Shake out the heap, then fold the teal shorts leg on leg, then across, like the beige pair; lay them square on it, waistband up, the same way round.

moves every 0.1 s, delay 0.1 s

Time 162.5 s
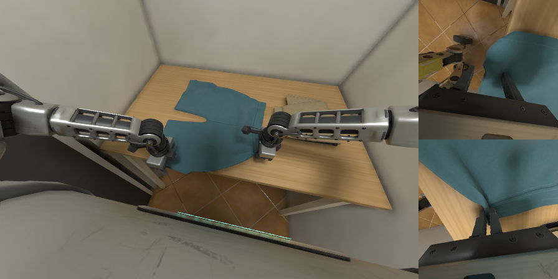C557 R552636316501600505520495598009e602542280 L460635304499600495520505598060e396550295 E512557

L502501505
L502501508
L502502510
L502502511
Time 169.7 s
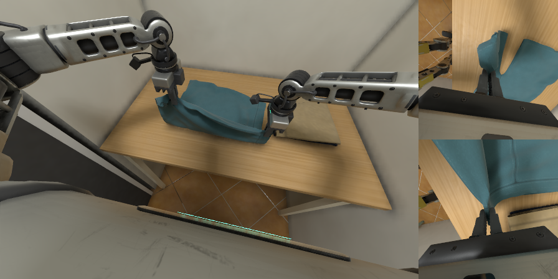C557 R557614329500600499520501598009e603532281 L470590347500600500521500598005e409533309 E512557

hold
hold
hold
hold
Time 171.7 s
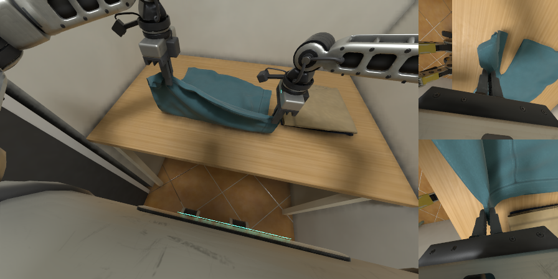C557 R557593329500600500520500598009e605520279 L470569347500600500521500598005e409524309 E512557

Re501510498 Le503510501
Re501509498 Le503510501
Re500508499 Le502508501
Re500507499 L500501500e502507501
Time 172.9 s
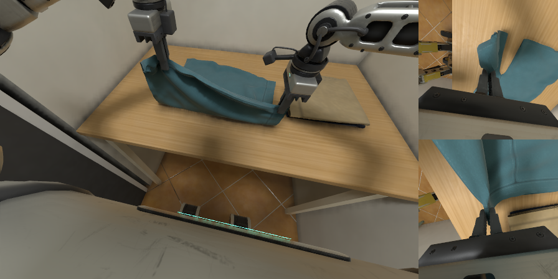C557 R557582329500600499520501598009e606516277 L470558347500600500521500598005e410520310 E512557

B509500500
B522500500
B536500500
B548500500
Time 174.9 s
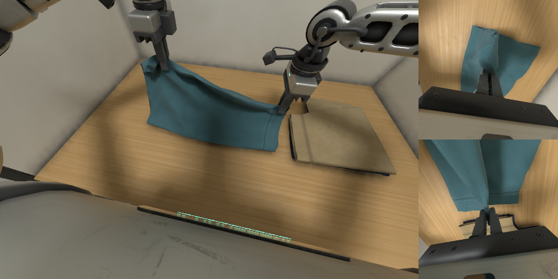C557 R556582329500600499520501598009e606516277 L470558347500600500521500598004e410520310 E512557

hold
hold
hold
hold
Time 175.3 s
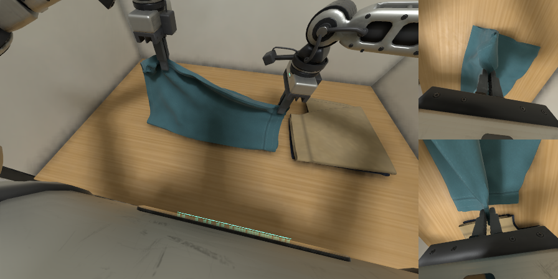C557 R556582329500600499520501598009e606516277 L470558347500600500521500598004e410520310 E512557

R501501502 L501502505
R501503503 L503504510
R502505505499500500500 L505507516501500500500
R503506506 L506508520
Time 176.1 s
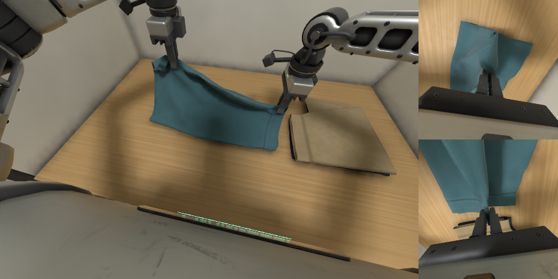C557 R558586333499600496520504598009e604518279 L474564360500600501521499598004e418522314 E512557

R503509507497500500500 L506517522502500499500
R503509507497500501500 L506517520502500500500
R503509506497500501500 L506518520503500500500
R503508505496500501500 L506521519
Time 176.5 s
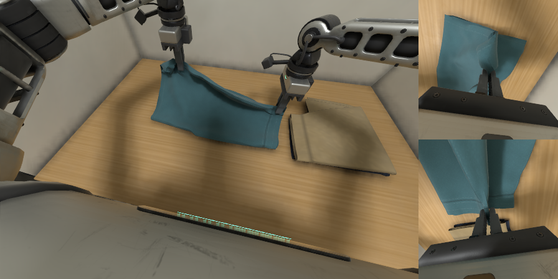C557 R560590336499600493520507598009e602521282 L476571368501600503520497598005e425525316 E512557

R502508505494500501500 L505523518503500499500
R502509505494500501500 L505523517503500499500
R502509505495500501500 L504524515503500500500
R502509504495500501500 L504525515
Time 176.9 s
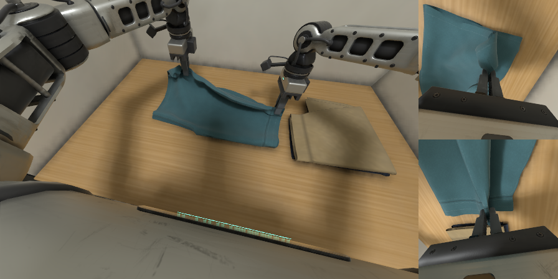C557 R561594338497599484520516597009e598525285 L479582377501600507520493598005e431529318 E512557

R502509504 L505526514
R502509503499500500500 L505525513501501500500
R502509502 L504523511
R502508502 L503521509
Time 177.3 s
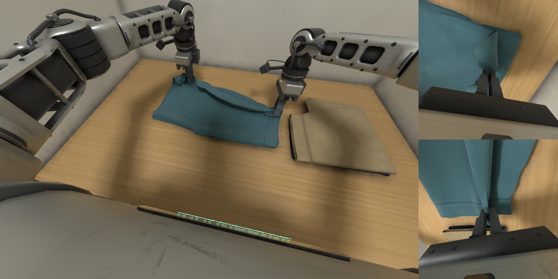C557 R562598340496598480520521596009e594528287 L481593383501600508521492597005e439534319 E512557

R502507502 L502516507
R501505501 L501511505
L501506503
hold
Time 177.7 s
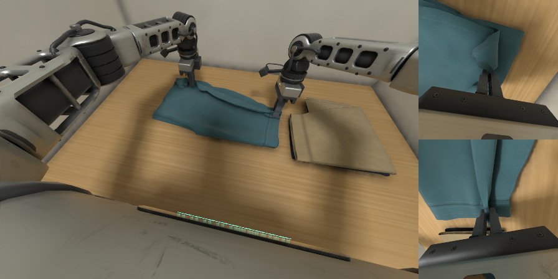C557 R562601340496598480520521596009e593529288 L482600386501600508521492597004e444537319 E512557

hold
hold
hold
hold
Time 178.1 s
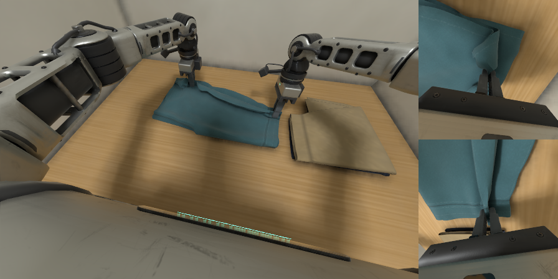C557 R562600340496598480520520596009e593530288 L482600386501600508521491597004e445538319 E512557

hold
L500500499
hold
L499500500
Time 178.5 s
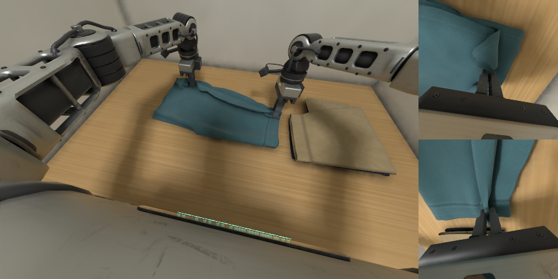C557 R562600340496598480520520596009e593529288 L482600386501600509521491597004e445538319 E512557

hold
hold
hold
hold
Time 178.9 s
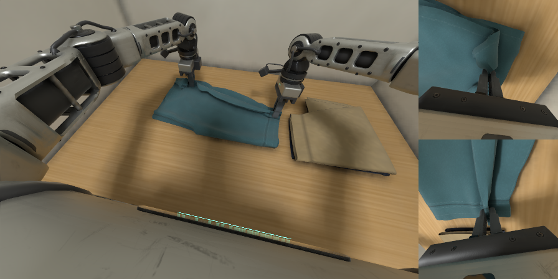C557 R562600340496598480520520596009e593529288 L482600386501600508521491597004e445538319 E512557

R501501501500500500513 L500500501501500499514
R501501502502500500500 L501499503503499499500
R501500504505500499524 L501499504505499498524
R501499506508500498500 L502497505506500498500
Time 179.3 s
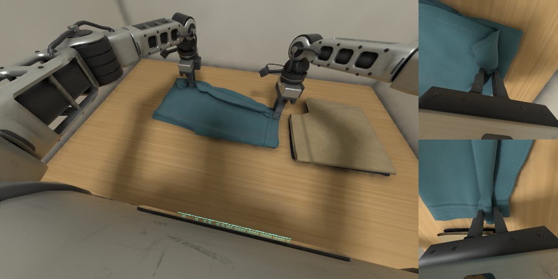C557 R562601341496598482520518596035e594530287 L482600386502599511520488597031e443538319 E512557

R501499508509500498500 L502497507507500498504
R502499509508500499500 L502497510507500499500
R503498511507500499500 L502498512507500499500
R503498513505500499500 L503498514508500498500
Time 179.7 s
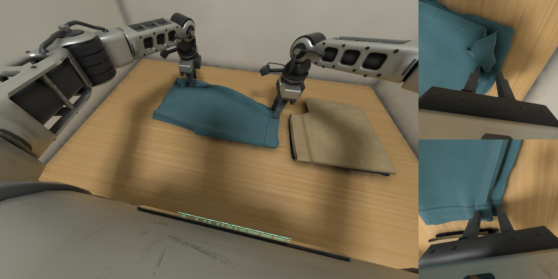C557 R563600345499600494521506598036e596528286 L483599390505598522520478596036e440538319 E512557

R503499515504500499500 L503499515508500498500
R503500516503500499500 L503499515508500498500
R503500515 L503499515509500498500
R503500514 L503498514509500498500
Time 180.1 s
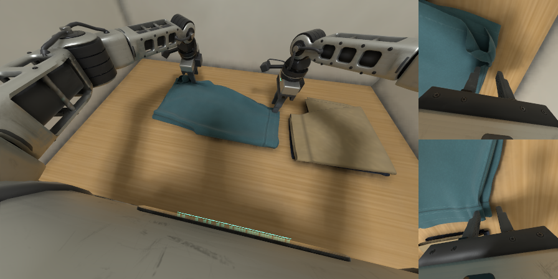C557 R565600351500600500521500598036e594528287 L484598397508594534519466592036e440538319 E512557

R503499514 L503497513507500499500
R502495511 L502494511506500499500
R501489508 L502489508505500499500
R501478505 L500480504
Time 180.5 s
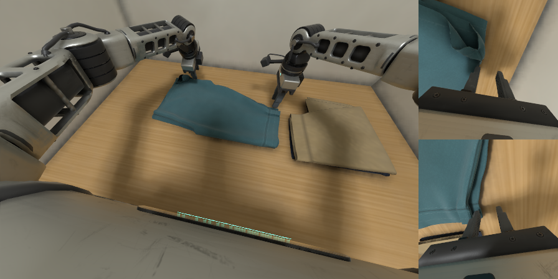C557 R566598356500600499521501598036e589529290 L485596402509590543518456588036e440538319 E512557

R501472501 L500472501
R502476497 L498477497
R502483493500500500504 L496488492498500500504
R504482489 L494492488497500501500
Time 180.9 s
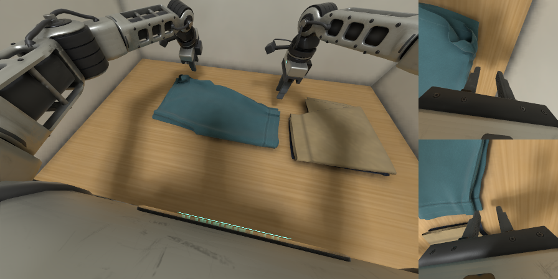C557 R566588356500600500521500598039e590524289 L485586402510589544518455587036e438534319 E512557

R505478486 L492488485497500501504
R506473483e516481488 L490485482496500501500
R506472482500500500504 L490485480495500501500
R506473482 L491486481495500501500
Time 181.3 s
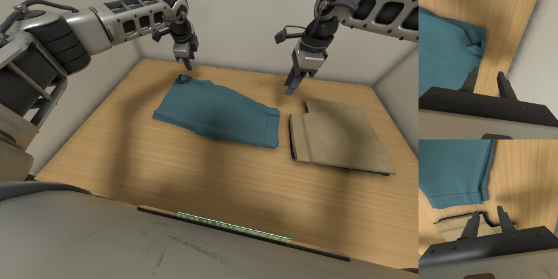C557 R568579351500600500521500598040e597518285 L481582396508591540518459589042e431531318 E512557

R506476484499500500500 L492487483496500500503
R505481488 L493490487497500500500
R503487492 L495493491498500501500
R501493496 L498496495
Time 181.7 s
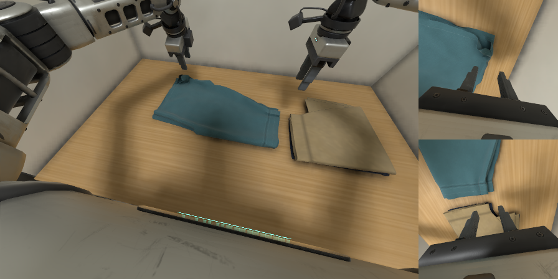C557 R571568344500600500521500598044e603513279 L478576388508594534519465592045e424528316 E512557

L499499499499500500500
hold
L500501500
L500501499500500500497
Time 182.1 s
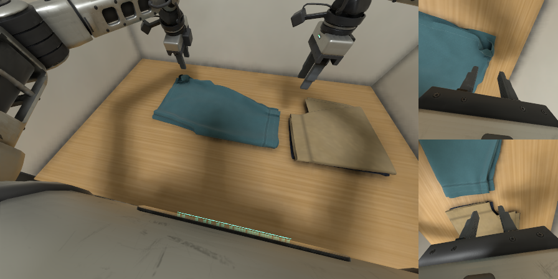C557 R571567343500600500521500598044e603512279 L477575387507594533519466592045e424528316 E512557

L500503498500500501500
L500506497500500502492
L500510496500500503500
L500513495500499504492
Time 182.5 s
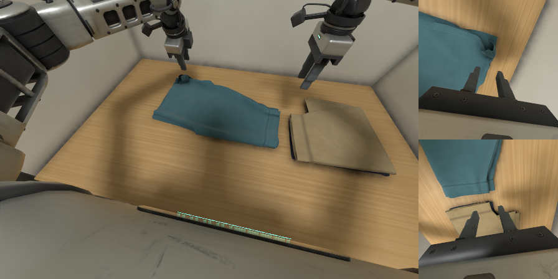C557 R571567343500600500521500598044e603512279 L477577386506594533520466592037e423528316 E512557

L500515494500499505500
L499517494500500505493
L499517495500500504500
L500517496500499503492
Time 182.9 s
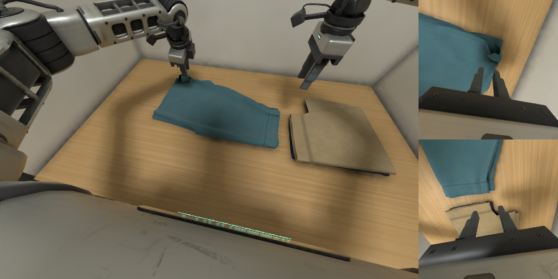C557 R571567343500600500521500598044e603512279 L477583384499594533521467592022e424530316 E512557

L500517498500500502500
L499517499500500502500
L499518500
L499519501
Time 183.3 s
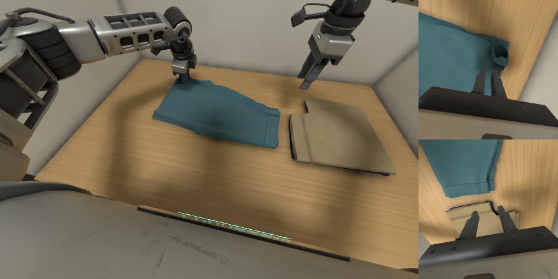C557 R571567343500600500521500598044e603512279 L477592383495594533522468592014e425533316 E512557

L497518503
L495516505
L494511507
L494506508
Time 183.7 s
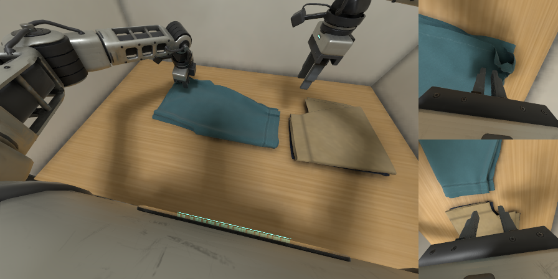C557 R571567343500600500521500598044e603512279 L475599384495594533522468592014e426536316 E512557

L492502511
L490501515500500500497
L490501516
L489501516
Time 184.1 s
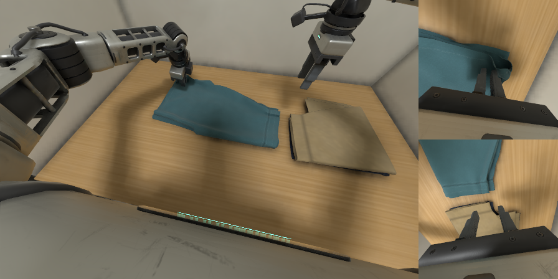C557 R571567343500600500521500598044e603512279 L471600390495594533522469592011e428537317 E512557

L489501515
L490500515
L491500513
L492500512
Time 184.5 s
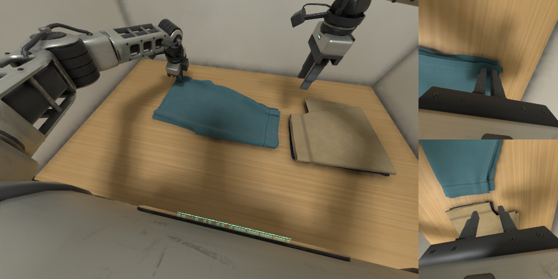C557 R571567343500600500521500598044e603512279 L467601396495594533522469592011e431538317 E512557

L494500509501500500500
L495500507
hold
hold
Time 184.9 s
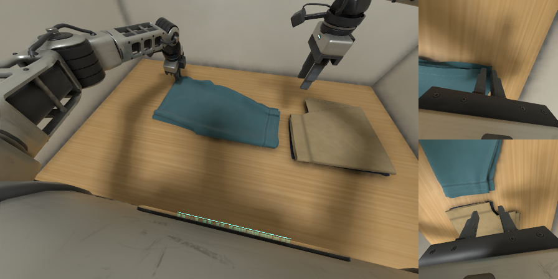C557 R571567343500600500521500598044e603512279 L464601400495594534522468592011e434538318 E512557

hold
hold
R503497498500501500500 L500493499500500500504
R506493495500503500500 L500484498500500500509
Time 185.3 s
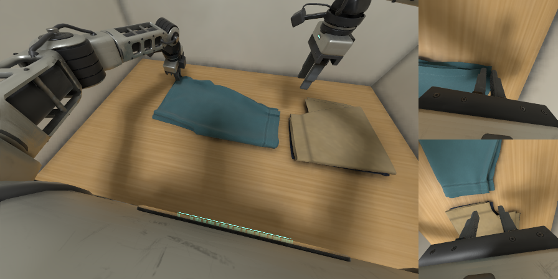C557 R571567343500600499521500598044e603512279 L464600400495594534522468592011e434538318 E512557

R509489492501505500500 L501475496
R511487490501507500503 L501471494500500500505
R514487489500509500500 L503472490499501500500
R516488488500511500500 L507475486497503501505
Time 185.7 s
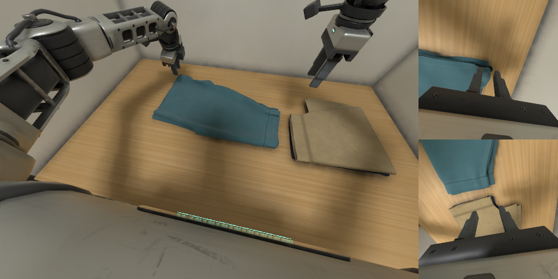C557 R575562339500600501530499596047e606510275 L465589398495594534522468592025e430534318 E512557

R517490488500512500500 L513476481496506502500
R519491488499514500503 L518477477495508502504
R519491488499515500500 L522478474493510503500
R519492488500515500500 L525480471491513503505
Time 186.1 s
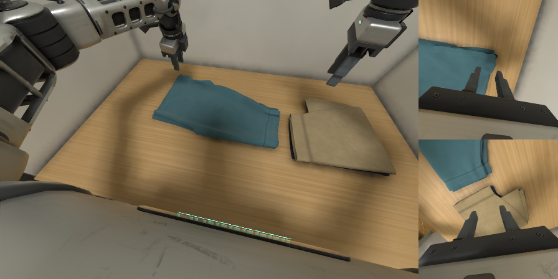C557 R583558334500600500548500588050e611508269 L471579389496596528532475591034e427528317 E512557

R519492488500515500500 L529481469491515503500
R518493488500516500503 L531483468491515504505
R516494489500516500500 L532486468491515504500
R516495490500515500500 L532488468491516503505
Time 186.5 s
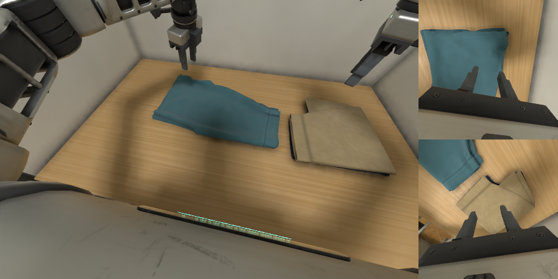C557 R591554329500600500567500574053e616508262 L484571375495599516552489584044e432524318 E512557

R514495491500515500500 L532491470492516503500
R512496492500514500503e504496490 L531493473494514502503
R510497493500513500500 L530496476496513501500
R508497493500513500500 L528499478497513500500
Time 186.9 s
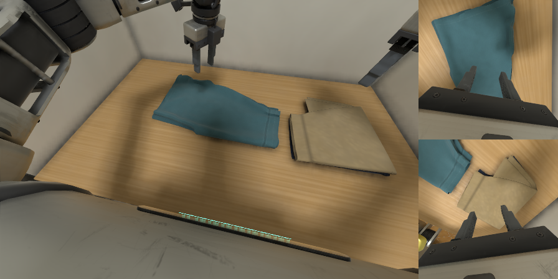C557 R597552325500600501582500557056e619507257 L498567362494600507571499571052e440521319 E512557

R507498493499512500500 L528500480497513500500
R506498493499512500500 L528501480497512500504
R506498494500512500500 L528502481498513499500
R506498494500512500503 L527502481498513499500
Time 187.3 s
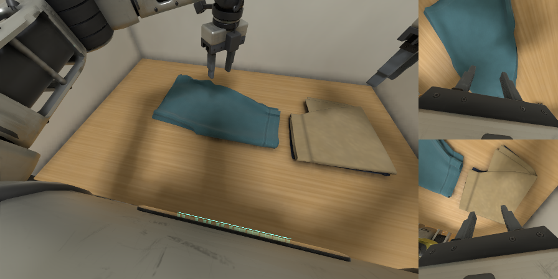C557 R600551322500600500591500540056e620507254 L510567353495600504583502556056e447521319 E512557

R506498494500512500500 L528502481498513499500
R506498494500511500503 L529503481498514499504
R506499494500511500500 L529505482499514499500
R505499495500512500500 L528506483499514498500
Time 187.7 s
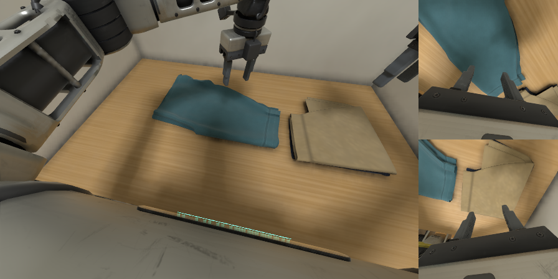C557 R603550319500600500597500524060e622507251 L523568345497600503593502537060e456521319 E512557

R505499495500512500500 L528507483499514498500
R504499495500511500500 L529508483499514498504
R504499496500511500500 L530510484499515498500
R503499496500511500503 L530511485499515497500
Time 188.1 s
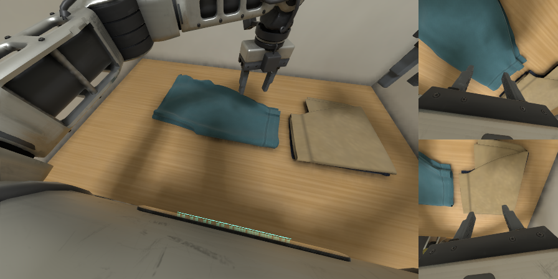C557 R605550317500600500600500506060e623508248 L536572338500600501599499516064e465523318 E512557

R502499496500511500500 L530513485499515496500
R502499497500511500500 L529515485499515496504
R502499498500510500500 L528515487500514496500
R501500498500509500500 L525514490500512496500
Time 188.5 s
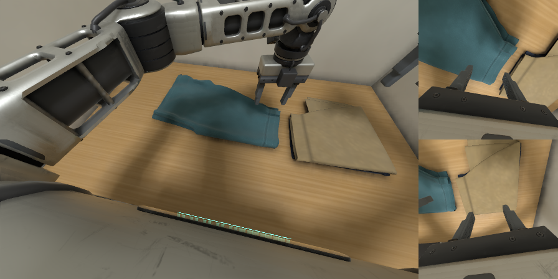C557 R606549316500600501599500489063e624508247 L549578331506600499600494493068e474527315 E512557

R500500498500507500500 L519512492500509497500
R500500499500505500500 L514509494500507498500
L507505497500504499500
hold
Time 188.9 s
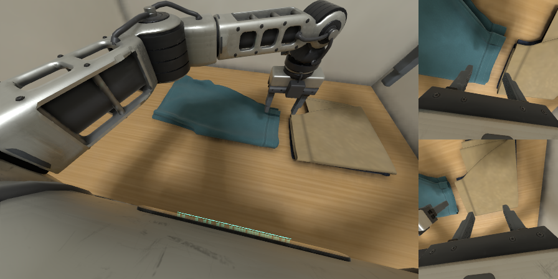C557 R606549315500600501598500479063e624508246 L556582328509600498597491479068e481530312 E512557

L500500500
hold
hold
hold
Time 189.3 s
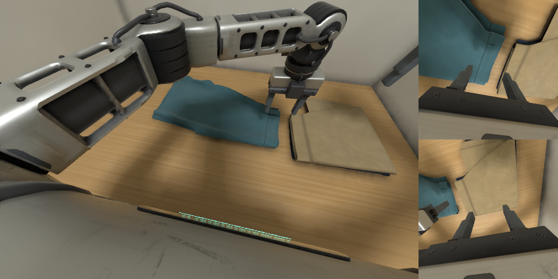C557 R606549315500600501598500479063e624508246 L556582328509600498597491479068e481530311 E512557

L501504501500501500500
L501509501
L502514501500502500500
L502518502500503500500
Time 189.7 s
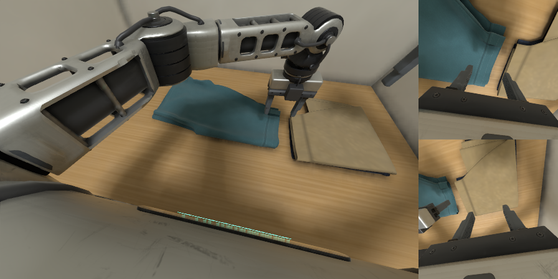C557 R606549315500600501598500479063e624508246 L557584328509600498597491479068e482531311 E512557

L502522503500503500500
L503523503500503500500
L503522502500503500500
L503519502500503499500
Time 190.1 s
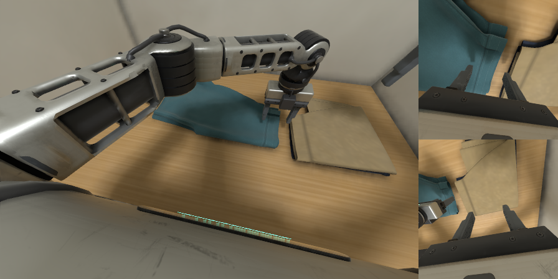C557 R606549315500600501598500479063e624508246 L558593329509600497596491474068e484536310 E512557

L501515502
L501511501500501500500
L501506500
hold
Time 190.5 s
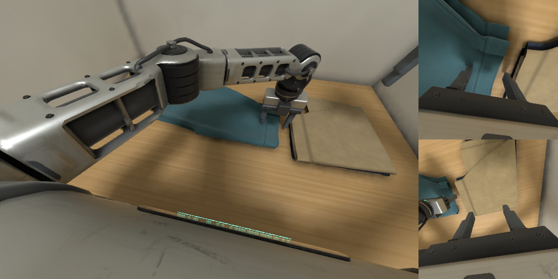C557 R606549315500600501598500479063e624508246 L559600330509600497595490471068e485539308 E512557

hold
hold
L500501500
L500502500
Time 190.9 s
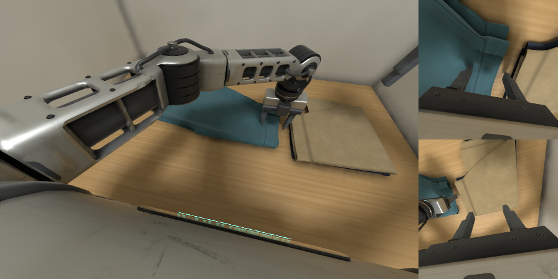C557 R606549315500600501598500479063e624508246 L559601330509600497595490471068e486539308 E512557

L500503500
L500504500
L500504500
L500503500500500500494
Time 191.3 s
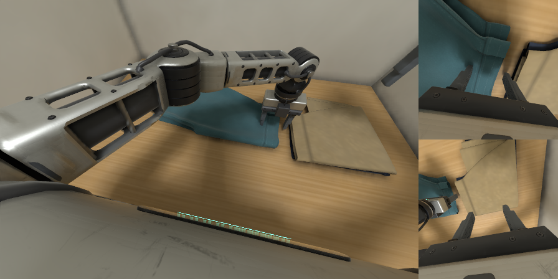C557 R606549315500600501598500479063e624508246 L559602330509600497595490471068e486540308 E512557

L499504500
L498503501500500499493
L497503501
L496503501499500500493
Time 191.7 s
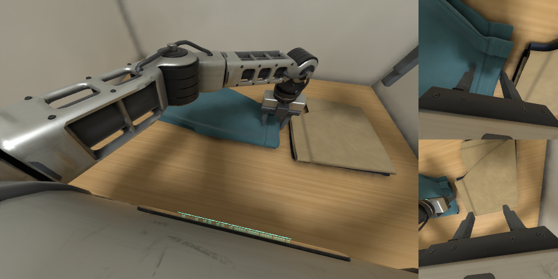C557 R606549315500600501598500479063e624508246 L558602330509600498595490471055e485540308 E512557

L495504502
L496503502500500500492
L495503502
L496504501500500499494
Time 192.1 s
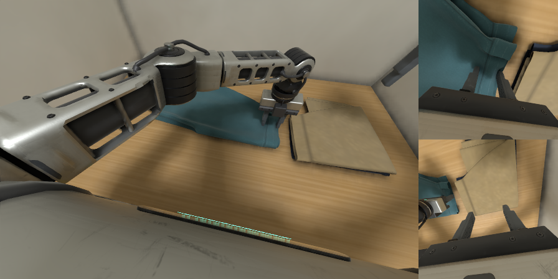C557 R606549315500600501598500479063e624508246 L557602330509600497595491471039e484540309 E512557

L496504501
L496503501499500500493
L495504502
L495504501500500500493
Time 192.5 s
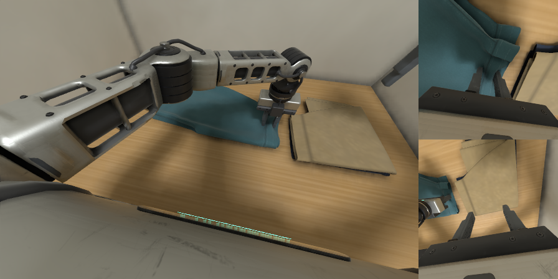C557 R606549315500600501598500479063e624508246 L555602331509600497595490471026e482540310 E512557

L495504501
L496504501499500500490
L495504502499500500491
L495504501500500500495
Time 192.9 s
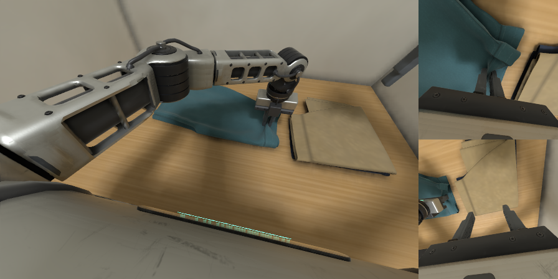C557 R606549315500600501598500479063e624508246 L554603331509600497595490471009e480540311 E512557

L496504501500500501495
hold
hold
hold
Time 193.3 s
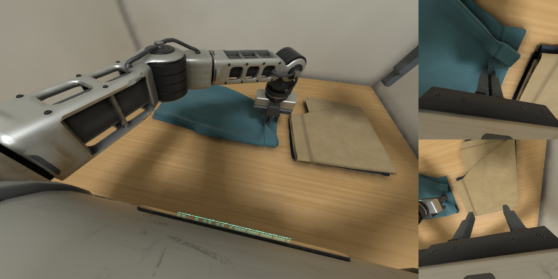C557 R606549315500600501598500479063e624508246 L553603332509600497595490470004e479540311 E512557

hold
L497503501500499500500 B499500499
R501500499 L496503502 B499500496
R502500497500501500500 L496503502 B500500492
